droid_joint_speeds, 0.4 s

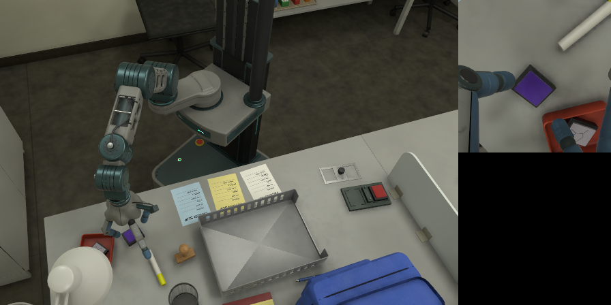R joints 20 -51 40 74 -4 63 51, 621 209 73, 2 5 -100, 96 -27 0, 70, tips 0 -44 157, 124 0 138, 0 44 158, -124 0 138. Torso joints 481. Base. Camera 873 776 1240, -47 -36 -81, -65 76 3

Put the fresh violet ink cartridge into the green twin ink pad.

[0.00, -0.01, 0.04, 0.02, 0.01, -0.05, -0.01, 0.56, 0.000, 0.000, 0.000, 0.000, 0.000, 0.000, 0.000, 0.000, 0.000, 0.000, 0.000, 0.000, 0.000, 0.000, 0.000, 0.000]
